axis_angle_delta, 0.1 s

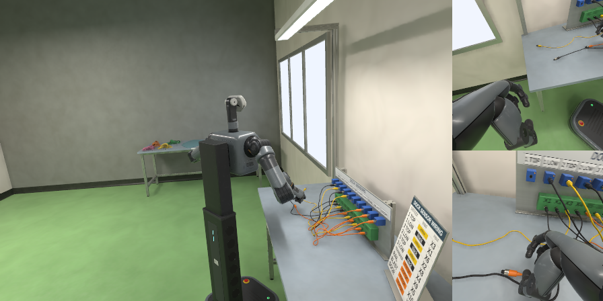R 403 -178 65, 23 40 -89, 57 -79 -21, 12, tips 17 27 107, 26 66 109, 6 44 75, -13 40 66. L 381 412 194, -38 -16 -91, -89 35 31, 13, tips 18 -26 108, 26 -67 108, 6 -44 75, -13 -41 67. Base. Camera -991 -1385 849, 56 80 -22, 80 -59 -9

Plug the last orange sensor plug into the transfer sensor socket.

right position: 0.2 0.1 -2.2; rotation: -0.10 -0.19 0.98 2.2; gripper: 1.2; thumb: 0.0 0.0 0.0; index: 0.0 0.0 0.0; middle: 0.0 0.0 0.0; ring: 0.0 0.0 0.0
left position: 0.0 0.0 0.0; gripper: 1.3; thumb: 0.0 0.0 0.0; index: 0.0 0.0 0.0; middle: 0.0 0.1 -0.1; ring: 0.0 0.1 -0.1
base: 0.0 0.0 0.0
